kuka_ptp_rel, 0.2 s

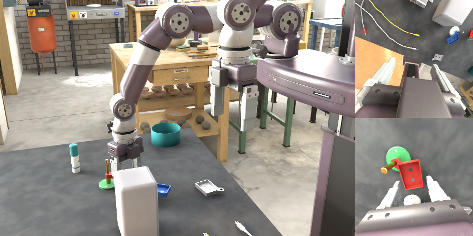R joints 12 86 -9 76 1 27 -120, 526 -284 40, 0 1 -100, -96 -29 0, 64. L joints -21 16 24 99 0 41 21, 411 51 320, 0 0 -100, 0 -100 0, 94. Torso joints 827. Base. Camera 911 681 633, -47 -81 -37, -86 50 -1

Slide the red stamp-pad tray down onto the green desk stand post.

R: PTP_REL {A1 0.00, A2 -0.11, A3 0.01, A4 0.12, A5 0.01, A6 -0.03, A7 -0.01}
L: PTP_REL {A1 -0.01, A2 -0.06, A3 0.02, A4 0.06, A5 0.00, A6 -0.04, A7 0.01}
